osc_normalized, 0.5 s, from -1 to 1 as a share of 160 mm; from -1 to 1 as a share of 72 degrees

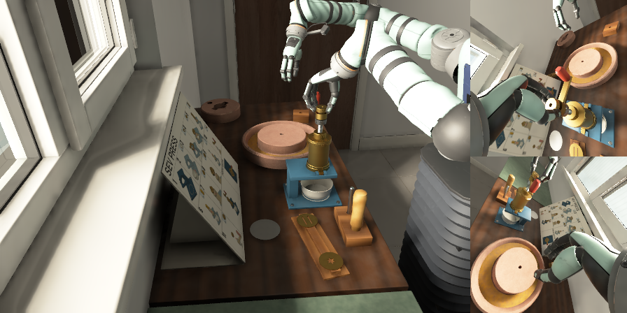R 553 -292 251, 0 0 -100, 57 82 0, 35, tips 13 16 105, 17 63 106, 3 63 105. L 525 0 269, 0 1 -100, -77 63 1, 19, tips 13 -23 104, 18 -55 105, 3 -55 104. Base. Camera 745 856 661, 0 -86 -52, -100 3 -5

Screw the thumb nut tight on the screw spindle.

[0.000, 0.000, 0.000, 0.000, 0.000, 0.000, 0.14, 0.000, 0.000, 0.000, 0.000, 0.000, 0.000, 0.000, 0.000, 0.000, 0.002, 0.001, 0.002, -0.002, 0.004, -0.809, 0.87, -0.007, 0.047, 0.016, 0.002, -0.024, 0.008, 0.002, -0.007, 0.004, 0.000, 0.000, 0.000]
